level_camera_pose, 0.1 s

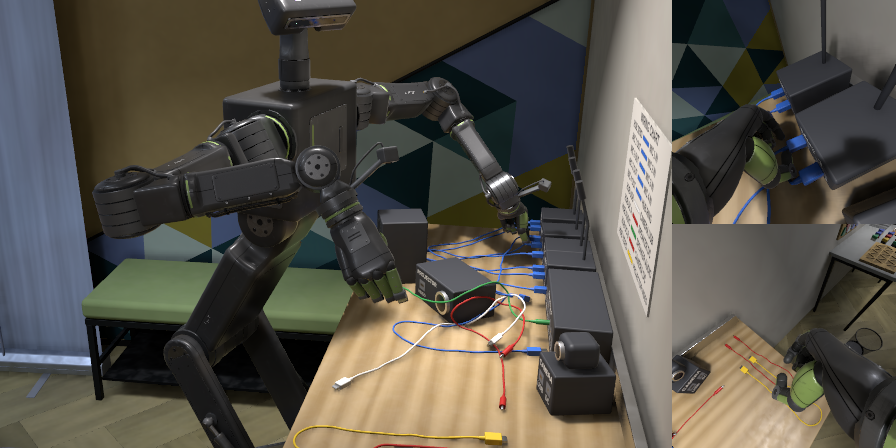R 95 505 1068, 46 84 28, 19 22 -96, 8, tips 18 31 106, 18 64 108, 6 44 74, -10 40 66, -21 39 60. L 506 767 1927, 32 95 -5, -20 1 -98, 10, tips 17 -28 107, 18 -62 108, 6 -43 74, -10 -41 66, -21 -39 60. Base. Camera 794, 0 35 94, 100 0 0
R524626517546584528519522404008t500500500i500500500m500500500r500500500l500500500 L627692732532595495480501402010t500500500i500500500m500500500r500500500l500500500 B500500500

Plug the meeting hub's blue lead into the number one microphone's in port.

Rl501500499 L627691732532595495480501402007t501498499
